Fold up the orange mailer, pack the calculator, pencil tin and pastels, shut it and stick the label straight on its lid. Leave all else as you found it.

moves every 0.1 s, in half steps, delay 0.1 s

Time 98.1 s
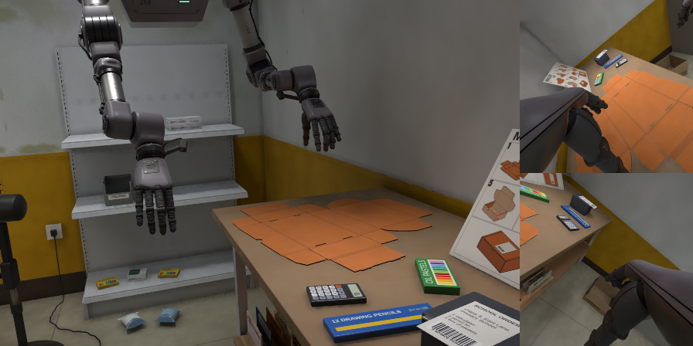C512 R445576474500600500530500404096t515488623i526605624m505606625r484606622l460602603e400469540 L539551563500600500470500595096t515512623i526395624m505394625r484394622l460398603e502495661

hold
Lm500502500
Lm500519499r501511501l500502501
Lm500544485r504542494l505524507
Lm500554462r505562467l511553495
Li500501500m500539457r503549448l512559467
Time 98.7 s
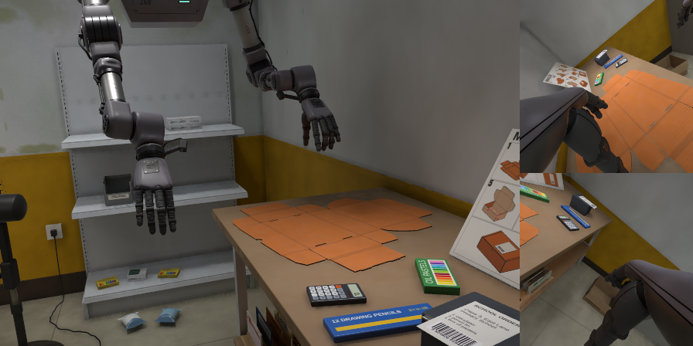C512 R445576474500600500530500404096t515488623i526605624m505606625r484606622l460602603e400469540 L539551563500600500470500595085t515512623i526395624m505430616r487425619l464415609e502495661

Lm500516471r501520459l507536454
Lm500504488r500503481l501509467
Li500499500m500501494r500501493l499498486
Lm500500495r500500495l500499494
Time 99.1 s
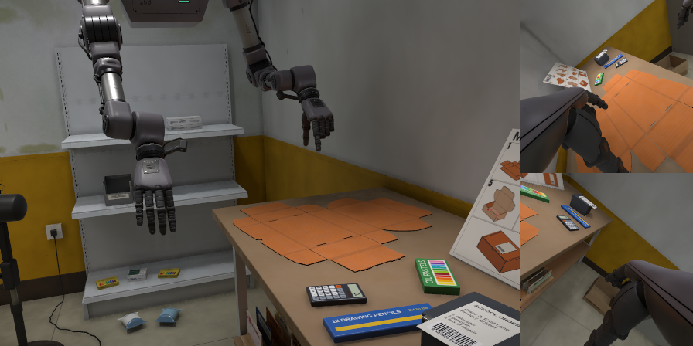C512 R445576474500600500530500404096t515488623i526605624m505606625r484606622l460602603e400469540 L539551563500600500470500595071t515512623i526396624m505457578r489460571l473463564e502495661

Rm500498500 Lm500500497
Rm500481499r501490501l500498501
Rm500456485r504458494l505476507
Rm500446462r505437467l511447495
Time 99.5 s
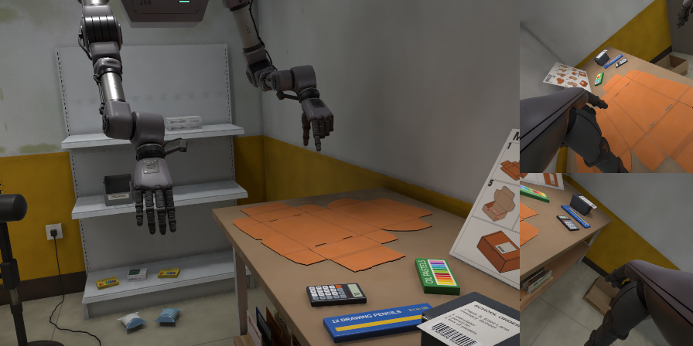C512 R445576474500600500530500404096t515488623i526605624m505593625r485598623l461600604e400469540 L539551563500600500470500595071t515512623i526395625m505457574r489460567l473463560e502495661

Ri500499500m500461457r503451447l512441467
Rm500484470r501480455l507464454
Rm500496488l501491467
Ri500501500m500499494r500500493l499502486
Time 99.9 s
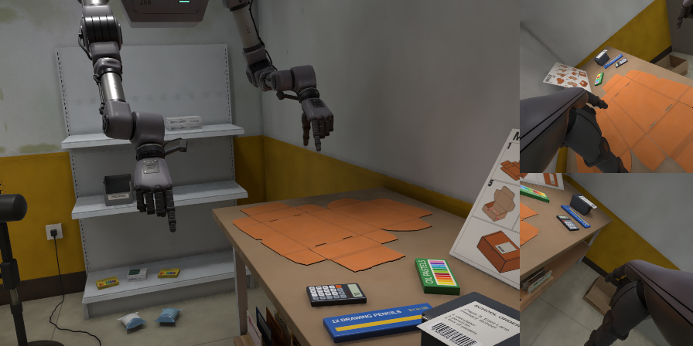C512 R445576474500600500530500404071t515488623i526604625m505544579r489540570l473536569e400469540 L539551563500600500470500595071t515512623i526395625m505457574r489460567l473463560e502495661

Rm500500496r500500498l500501494
B500499502
B502495506
B503491512
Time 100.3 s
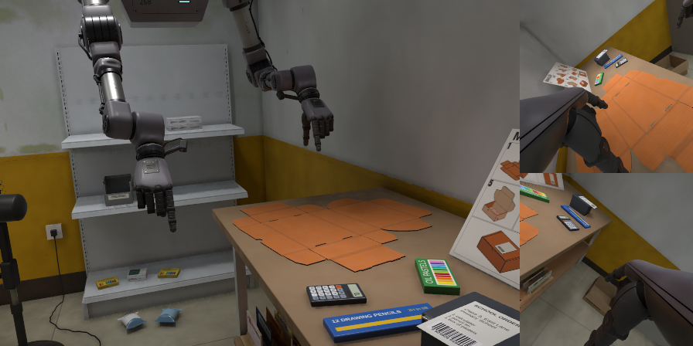C512 R445576474500600500530500405072t515488623i526605624m505544575r489540566l473538560e400469539 L539551563500600500470500595071t515512623i526395625m505457574r489460567l473463560e502495661

B505486519
B507481526
B509476532
B510472538
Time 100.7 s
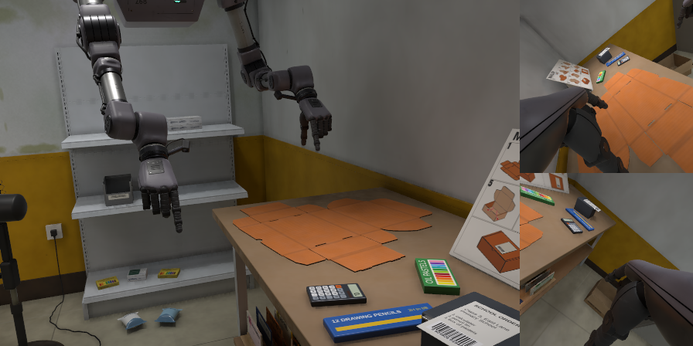C512 R450576472500600500536500407072t515488623i526605625m505544575r489540566l473537560e400469533 L537551566500600500464500593071t515512623i526395625m505457574r489460567l473463560e492495662

B512468544
B513464550
B515461554
B517457559
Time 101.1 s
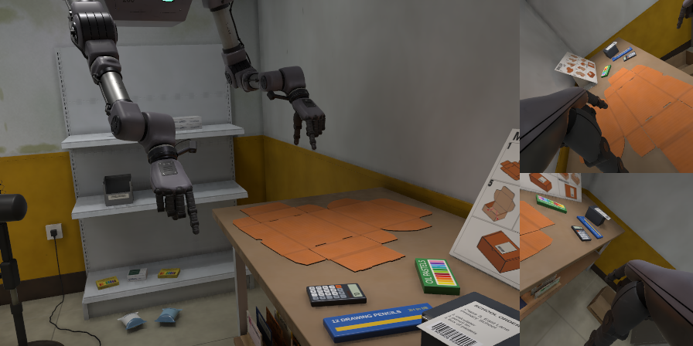C512 R459576467500600500548500412072t515488623i526605625m505544575r489540566l473537560e401469520 L533551573500600500452500588071t515512623i526395625m505457574r489460567l473463560e475495661

B518454563
B519451567
B521448572
B523444577
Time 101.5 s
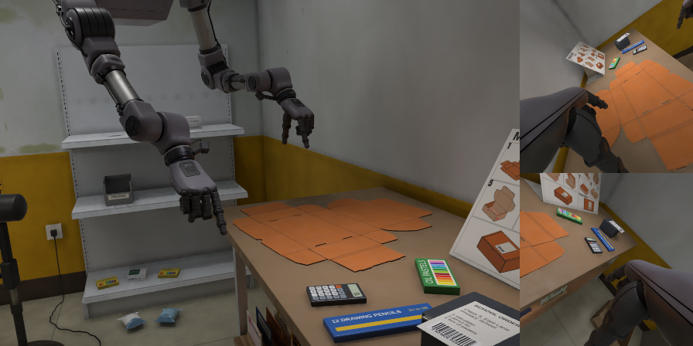C512 R472576463500600500564500423072t515488623i526605625m505544575r489540566l473537560e406469503 L525551581500600500436500577071t515512623i526395625m505457574r489460567l473463560e450495656

B523443579
B524441582
B526439585
B526439585
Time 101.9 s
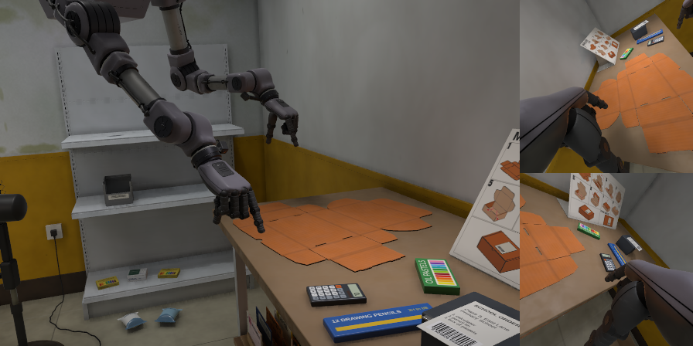C512 R490576461500600500580500440072t515488623i526605625m505544575r489540566l473537560e417469485 L514551588500600500420500560071t515512623i526395625m505457574r489460567l473463560e423495644

B526438586
B526438586
B526438586
B526438586
